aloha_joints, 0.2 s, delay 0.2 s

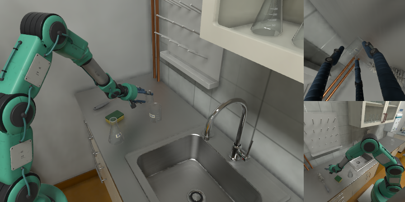R joints -39 20 22 105 37 -28 -113, 755 480 64, 80 29 -53, -50 -18 -85, 71. Torso joints 51. Camera 240 -651 844, 37 75 -55, 89 -46 -3
[-0.679, 0.345, 0.388, 1.826, 0.639, -0.486, -1.971, 0.55, 0.051]

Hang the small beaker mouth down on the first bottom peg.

[-0.674, 0.366, 0.393, 1.804, 0.622, -0.488, -1.958, 0.55, 0.051]
